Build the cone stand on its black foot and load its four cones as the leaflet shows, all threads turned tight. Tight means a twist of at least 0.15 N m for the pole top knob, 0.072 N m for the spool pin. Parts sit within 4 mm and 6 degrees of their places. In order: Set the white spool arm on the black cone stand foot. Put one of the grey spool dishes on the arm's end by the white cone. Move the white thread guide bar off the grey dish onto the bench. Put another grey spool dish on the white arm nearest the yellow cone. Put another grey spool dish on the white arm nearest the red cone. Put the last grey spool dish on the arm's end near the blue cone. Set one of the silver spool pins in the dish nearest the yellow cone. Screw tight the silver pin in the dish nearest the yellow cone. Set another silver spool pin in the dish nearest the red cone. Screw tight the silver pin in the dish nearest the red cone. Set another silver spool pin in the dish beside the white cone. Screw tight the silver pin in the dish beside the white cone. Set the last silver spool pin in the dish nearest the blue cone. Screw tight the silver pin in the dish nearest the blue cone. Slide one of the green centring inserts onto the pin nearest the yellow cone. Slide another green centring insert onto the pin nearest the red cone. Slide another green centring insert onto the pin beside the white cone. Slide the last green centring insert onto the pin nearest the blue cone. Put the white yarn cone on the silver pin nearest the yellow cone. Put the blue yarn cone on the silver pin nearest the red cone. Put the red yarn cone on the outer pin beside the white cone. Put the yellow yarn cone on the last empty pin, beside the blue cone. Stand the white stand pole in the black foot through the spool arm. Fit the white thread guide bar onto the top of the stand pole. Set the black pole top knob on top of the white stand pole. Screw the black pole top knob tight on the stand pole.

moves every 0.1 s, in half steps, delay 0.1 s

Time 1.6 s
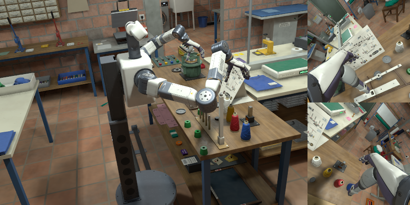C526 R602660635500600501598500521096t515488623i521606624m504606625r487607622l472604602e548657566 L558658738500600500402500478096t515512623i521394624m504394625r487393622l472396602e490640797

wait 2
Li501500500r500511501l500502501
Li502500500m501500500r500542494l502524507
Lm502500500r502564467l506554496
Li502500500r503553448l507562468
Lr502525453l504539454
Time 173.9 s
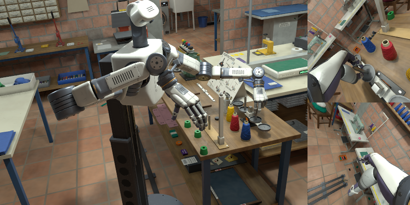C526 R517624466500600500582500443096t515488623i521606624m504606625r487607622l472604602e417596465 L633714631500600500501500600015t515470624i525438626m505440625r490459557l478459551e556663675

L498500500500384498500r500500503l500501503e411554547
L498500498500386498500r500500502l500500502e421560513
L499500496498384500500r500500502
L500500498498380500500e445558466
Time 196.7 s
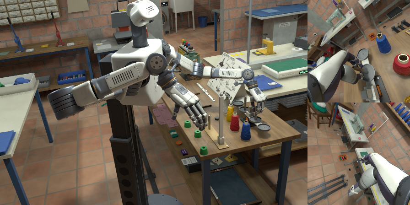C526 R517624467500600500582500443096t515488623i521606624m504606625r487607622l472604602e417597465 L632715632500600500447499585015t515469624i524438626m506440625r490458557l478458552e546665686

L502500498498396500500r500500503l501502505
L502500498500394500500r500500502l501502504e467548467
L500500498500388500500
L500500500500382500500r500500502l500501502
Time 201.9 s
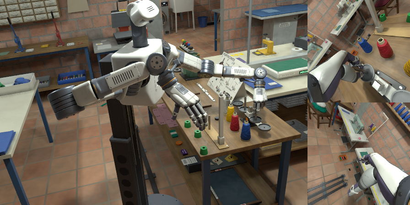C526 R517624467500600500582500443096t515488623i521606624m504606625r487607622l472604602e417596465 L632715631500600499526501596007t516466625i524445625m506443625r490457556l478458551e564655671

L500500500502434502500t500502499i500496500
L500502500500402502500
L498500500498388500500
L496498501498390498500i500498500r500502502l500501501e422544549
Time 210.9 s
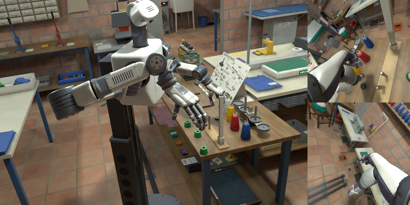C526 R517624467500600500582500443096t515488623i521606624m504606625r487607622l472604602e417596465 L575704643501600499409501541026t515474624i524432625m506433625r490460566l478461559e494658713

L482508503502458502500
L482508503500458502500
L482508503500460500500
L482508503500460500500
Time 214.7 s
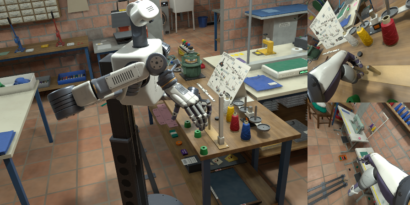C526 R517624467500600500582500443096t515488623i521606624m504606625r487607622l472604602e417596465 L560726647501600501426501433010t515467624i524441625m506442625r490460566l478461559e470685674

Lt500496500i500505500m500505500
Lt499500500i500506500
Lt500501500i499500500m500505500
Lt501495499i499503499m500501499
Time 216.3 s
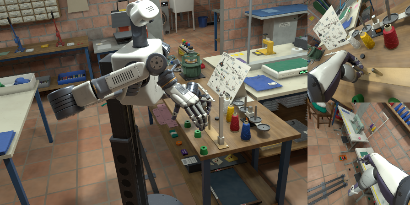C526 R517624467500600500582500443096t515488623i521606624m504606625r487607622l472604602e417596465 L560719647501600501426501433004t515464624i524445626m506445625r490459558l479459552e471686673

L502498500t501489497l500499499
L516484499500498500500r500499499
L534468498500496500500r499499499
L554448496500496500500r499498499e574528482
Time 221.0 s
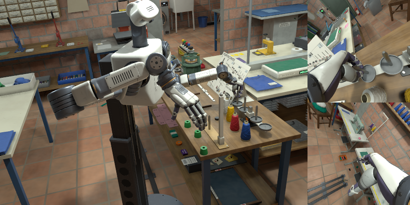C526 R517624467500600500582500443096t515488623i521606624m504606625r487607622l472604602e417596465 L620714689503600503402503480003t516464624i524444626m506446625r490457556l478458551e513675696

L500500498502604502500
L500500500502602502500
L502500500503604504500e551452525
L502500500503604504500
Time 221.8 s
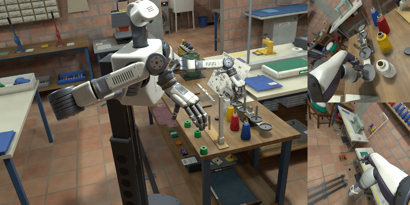C526 R517624467500600500582500443096t515488623i521606624m504606625r487607622l472604602e417597465 L620714689503600503464499593003t516464624i524444626m506446625r490457556l478458551e535657703

L502498500502572502500
L500498500500534502500
hold
L498500500
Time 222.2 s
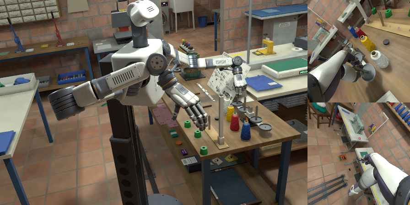C526 R517624466500600500582500443096t515488623i521606624m504606625r487607622l472604602e417597465 L620714688503600502504498600003t516464625i524445626m506446625r490457556l478458551e545654698

L500500500502500500500
hold
hold
hold
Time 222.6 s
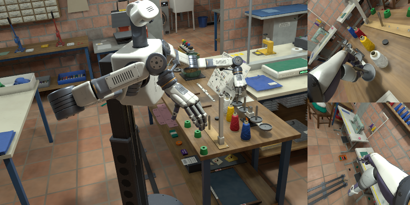C526 R517624467500600500582500443096t515488623i521606624m504606625r487607622l472604602e417597465 L620714688504600503504497600003t516464625i524445626m506446625r490457556l478458551e545654698

L500500500500496500500t499491497i499505498
L500500500500492500500t500496499i500502499m500501499
L500500500500484500500t500501500i500499500m500499500
L500500500498470498500t500503500i500497500m500497500
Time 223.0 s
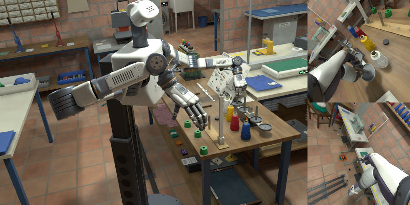C526 R517624467500600500582500443096t515488623i521606624m504606625r487607622l472604602e417597465 L620714688503600503500497600004t516465625i525444626m506446625r490457556l478458551e544655699

L498502500498438498500t500505500i500495500m500495500
L498502500497408496500t500505500i500493500m500492500r500501502l500500502
L498500500497392496500t499503500i499495500m500494500r500502506l501502505
L500498500495388495500t499500500i499498500r500502504l500501503e402518533
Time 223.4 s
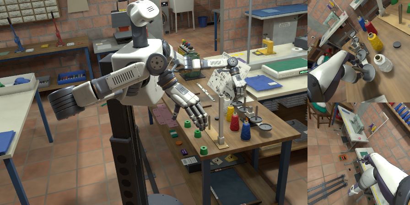C526 R517624467500600500582500443096t515488623i521606624m504606625r487607622l472604602e417597465 L620714688503600503456498590016t516470625i525438626m506439625r490457557l478458552e528658706

L500498498495392495500r500502507l501502505e417538503
L500500498495396495500e432550484
L502500498495396497500r500501505
L502500500495396497500l500500502e468564451
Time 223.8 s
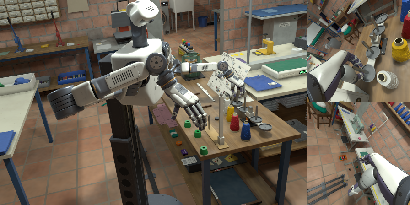C526 R517624467500600500582500443096t515488623i521606624m504606625r487607622l472604602e417596465 L620714688503600503408502539017t515469625i524437626m506437625r490460564l479461558e515666705

L502500500497392496500
L500502500497388496500l500500501
L502500498497384496500
L502502498496382499500
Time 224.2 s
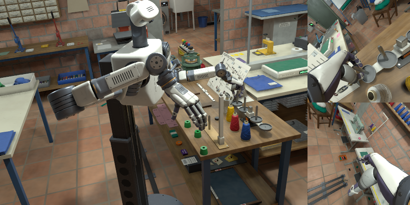C526 R517624467500600500582500443096t515488623i521606624m504606625r487607622l472604602e417597465 L620714689504600502405505468016t515469625i524437626m506437625r490460566l478461559e514680689

L502502498496382499500
L502502498496382499500
L502500498498384500500
L501500496496382501500e598486406
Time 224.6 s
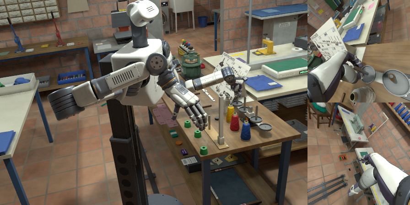C526 R517624467500600500582500443096t515488623i521606624m504606625r487607622l472604602e417597465 L620714689505600502456504410017t515469625i524437626m506437625r490460566l478461559e527687667

L501500496496382501500
L501502496496382499500
L501500496498402500500
L501500494498444502500
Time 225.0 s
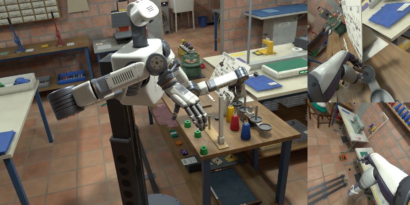C526 R517624467500600500582500443096t515488623i521606624m504606625r487607622l472604602e417596465 L620714689505600502533501406017t515469625i524437626m506437625r490460566l478461559e546680653

hold
hold
L498498500500500500500
hold
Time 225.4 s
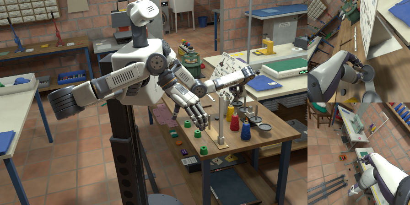C526 R517624467500600500582500443096t515488623i521606624m504606625r487607622l472604602e417596465 L620714688503600503546501411017t515469625i524437626m506437625r490460566l478461559e549678652

hold
L502500500498504502500t500494500i500505500m500504500
L502500500498506502500i500506500m500505500
L502500502498508502500t500494500i500506500
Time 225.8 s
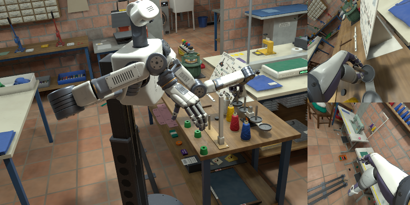C526 R517624467500600500582500443096t515488623i521606624m504606625r487607622l472604602e417596465 L620714688503600502545501411012t515467625i524439626m506439625r490460566l478461559e549678652

L502500502498508502500t500499499i500506499m500505500
L502498502497510505500i500506500m500505500
L502498500497510505500i500502500m500505500
L500500498498518502500t501493498i499501499m500500499
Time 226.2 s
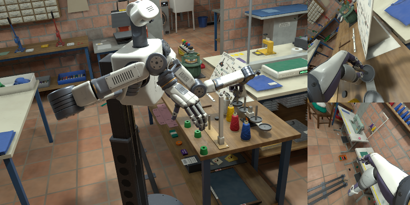C526 R517624467500600500582500443096t515488623i521606624m504606625r487607622l472604602e417596465 L620714688501600501540500408006t515467625i524445626m506444626r490460566l478461559e549678653

L500500498500530500500t501486496i498504497m499502497r500499498l501500498
L500500500500560500500t502480494i498507496m499505496r500500497e447530534
L500500502500590500500i498509497m499507497l501499497
L498500502500610500500i498510497r500500497
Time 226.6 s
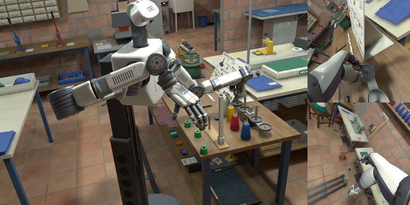C526 R517624466500600500582500443096t515488623i521606624m504606625r487607622l472604602e417596465 L621714688500600500513500401003t515463624i524444625m506444624r490460564l479461557e540683658

L498498500500616500500m500507497r500500497l501500498
L498498500500614500500t501484494l500500498e411506592
L500500500500614500500r500500497l500500498
L500500500500616500500
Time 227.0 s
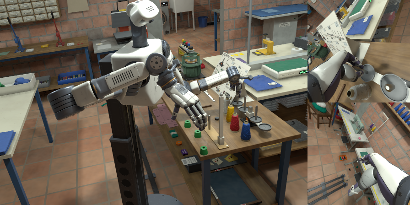C526 R517624467500600500582500443096t515488623i521606624m504606625r487607622l472604602e417596465 L620714688499600501441500419003t515463624i524445626m506444625r490460561l479460555e523685675

L500500500498616498500r500499497l500499498
L500498500498616498500
L500498500498616498500
L500500500498614500500r500499498l500499498
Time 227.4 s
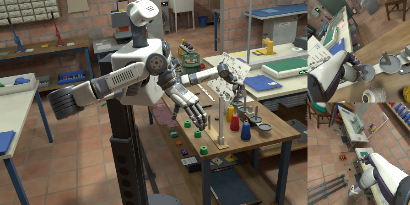C526 R517624467500600500582500443096t515488623i521606624m504606625r487607622l472604602e417596465 L620714688500600501403500475003t515463624i524445626m506444625r490459558l478459553e515679690

L502500500498610500500e524434563
L502498500500608500500
L502498498498608498500
L502498498498610500500t500484494r500498499
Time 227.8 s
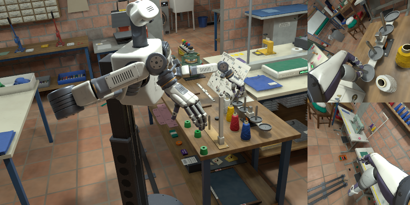C526 R517624467500600500582500443096t515488623i521606624m504606625r487607622l472604602e417596465 L620714689499600501417499555003t515463624i524445626m506444625r490459556l478458551e522664704

L502498498498614500500
L502498498500614500500
L502498498500612498500
L500498498500582500500
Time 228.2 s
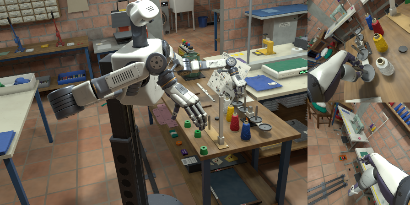C526 R517624467500600500582500443096t515488623i521606624m504606625r487607622l472604602e417596465 L620714689500600501477499597003t515463624i524445626m506444625r490457556l478458551e542657698

L500498498500540500500
hold
hold
hold
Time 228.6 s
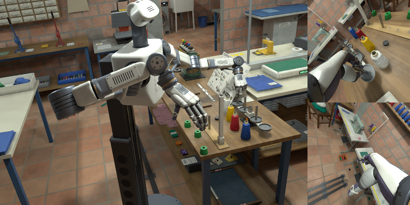C526 R517624467500600500582500443096t515488623i521606624m504606625r487607622l472604602e417596465 L620714689501600500504500600003t514463624i524445626m506444625r490457556l478458551e548655695

hold
L502500498500498502500t500491497i499505498m500504498
L500500498500492500500t500499500i500501500m500501500
L500500498500484500500t500502500i500498500m500498500
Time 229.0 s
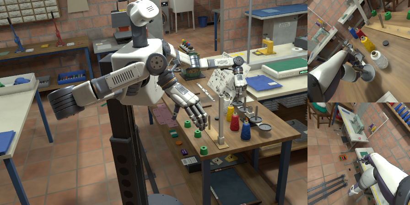C526 R517624467500600500582500443096t515488623i521606624m504606625r487607622l472604602e417596465 L620714688500600500503500600003t514464624i524445626m506445625r490457556l478458551e547655695

L500500498500470500500t500503500i500495500m500495500
L500500500500438500500t500504500i501490501m500494500r500501502l500501501
L500500500500408500500t501504499i499493499r500502504l500502504
L498500500500388500500i499497500r500503505l501503504e389538539
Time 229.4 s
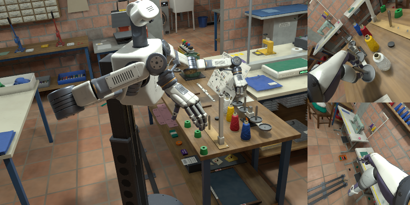C526 R517624466500600500582500443096t515488623i521606624m504606625r487607622l472604602e417596465 L621714688500600501474499596014t514468625i525438626m506439625r490457557l478459551e536659701

L498498500500384498500t501500500r500501506l501501505
L498500498500386498500e409544505
L500500498500388498500r500500504l500500503e428556477
L502502498498388498500
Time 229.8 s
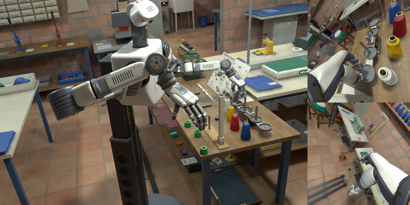C526 R517624467500600500582500443096t515488623i521606624m504606625r487607622l472604602e417596465 L620714688500600501420499560016t515469624i524437626m506438625r490459563l479460556e522664704

L502500500500388498500r500500502l500500502e471566440
L500500500500386500500r500500502
L500500500500384500500
L502500502502382500500l501500501
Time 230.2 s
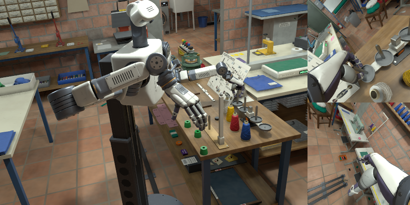C526 R517624467500600500582500443096t515488623i521606624m504606625r487607622l472604602e417597465 L620714688500600499401500488016t515469624i524438626m506438625r490459565l478461559e515677693

L502502500502382502500
L502502498500382502500
L502502498500382502500
L502502498500384502500
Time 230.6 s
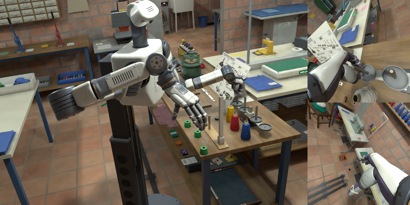C526 R517624467500600500582500443096t515488623i521606624m504606625r487607622l472604602e417597465 L620714689501600499446500416016t515469624i524438626m506438625r490460566l479461560e527686669

L500500498501382504500
L499500496501382504500e604458427
L501500496501384504500
L501500496500418502500
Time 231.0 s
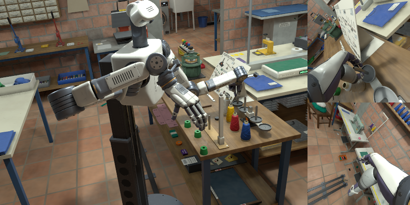C526 R517624466500600500582500443096t515488623i521606624m504606625r487607622l472604602e417596465 L620714689501600500521500402016t515469625i524438626m506438625r490460566l479461560e546680654

L499498496500460502500
hold
L500498498
hold
